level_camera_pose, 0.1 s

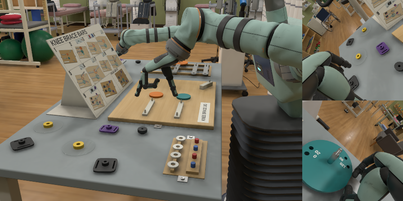R -204 426 1480, 0 100 0, -95 0 31, 9, tips 14 24 91, 15 54 91, 5 37 54. L 10 270 723, 0 100 0, 100 0 -1, 61, tips 13 11 103, 13 -89 104, 5 -37 63. Base. Camera 432, 0 37 93, 100 1 0
R449606620500600500405500531009t500500500i500500500m500500500 L502567431500600500600500499061t500500500i500500500m500500500 B500500500

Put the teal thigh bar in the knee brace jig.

R449603620500600500405500531000t502514493i502487493m500501499 L503567431500600500600500499061i501500500
